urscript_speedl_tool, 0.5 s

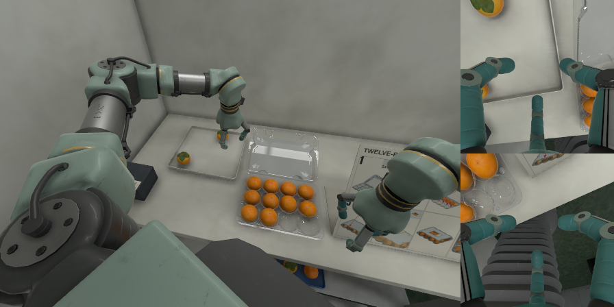R 301 464 189, 0 100 0, 37 0 -93, 59, tips 0 -38 139, 33 19 139, -32 19 139. L 0 488 552, 1 99 15, 100 -2 5, 66, tips 0 41 146, 35 -20 146, -36 -20 147. Base. Head 39 46. Camera 624, 0 72 69, 100 0 0

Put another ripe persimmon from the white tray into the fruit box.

speedl(in_tool([0.000, 0.000, 0.000, 0.00, 0.00, 0.00]), a=5) # right
rq_move(149) # right
set_thumb([0.000, 0.000, 0.000]) # right
set_index([0.000, 0.000, 0.000]) # right
set_middle([0.000, 0.000, 0.000]) # right
speedl(in_tool([0.199, -0.051, 0.058, -0.03, -0.01, 0.29]), a=5) # left
rq_move(137) # left
set_thumb([0.000, 0.000, 0.000]) # left
set_index([0.000, 0.000, 0.000]) # left
set_middle([0.000, 0.000, 0.000]) # left
set_base([0.000, 0.000, 0.000])
set_head([0.00, 0.00])
